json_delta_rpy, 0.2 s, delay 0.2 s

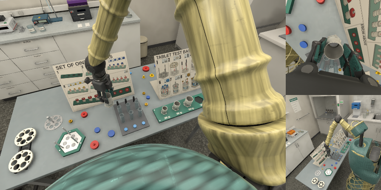R 619 16 1021, 0 0 -100, 77 -63 0, 50. Base. Head -20 51. Camera 121 -25 1602, 59 -21 -78, -34 -94 0

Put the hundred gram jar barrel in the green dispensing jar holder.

{"arm": {"position": {"x": -4.1, "y": -45.7, "z": 11.0}, "rotation": {"roll": 0.0, "pitch": 0.0, "yaw": -1.3}, "grip": 0.36}}
